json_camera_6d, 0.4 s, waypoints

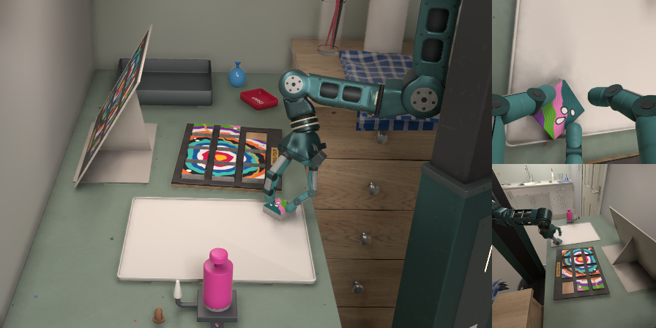R 66 74 1507, -43 90 8, -89 -44 13, 43, tips 0 -31 152, 22 13 151, -28 16 153. Base. Camera 850, 5 -87 -50
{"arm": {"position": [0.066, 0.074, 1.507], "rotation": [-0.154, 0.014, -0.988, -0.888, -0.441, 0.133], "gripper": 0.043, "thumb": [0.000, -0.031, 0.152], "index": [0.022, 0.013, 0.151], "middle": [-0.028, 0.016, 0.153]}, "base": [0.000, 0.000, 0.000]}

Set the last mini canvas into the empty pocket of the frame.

{"arm": {"position": [0.066, 0.040, 1.509], "rotation": [-0.197, -0.076, -0.977, -0.775, -0.598, 0.203], "gripper": 0.028, "thumb": [0.000, -0.026, 0.151], "index": [0.021, 0.012, 0.150], "middle": [-0.021, 0.012, 0.151]}, "base": [0.000, 0.000, 0.000]}
